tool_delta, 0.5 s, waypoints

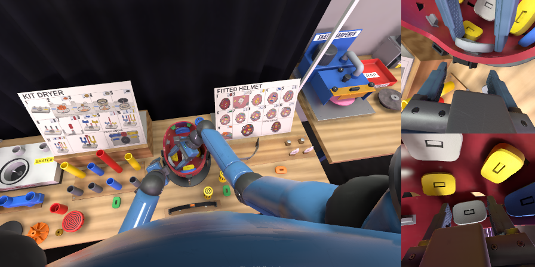R -117 854 326, -62 70 -35, 50 1 -86, 65. L -173 844 288, -5 83 56, 46 52 -72, 72. Base. Head -8 61. Camera 964, 0 88 48, 100 0 0

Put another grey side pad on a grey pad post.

R499505472498502499500 L480502491499492507500 B500500500 E500500
